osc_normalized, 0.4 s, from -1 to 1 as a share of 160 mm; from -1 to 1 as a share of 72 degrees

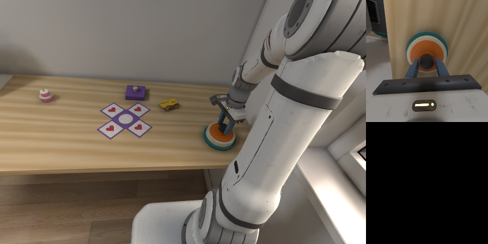R 416 -118 71, 0 0 -100, 97 26 0, 43. Camera -52 179 579, 68 -18 -71, -12 -98 14

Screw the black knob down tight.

[0.000, -0.006, 0.005, 0.000, 0.002, 0.501, 0.22]
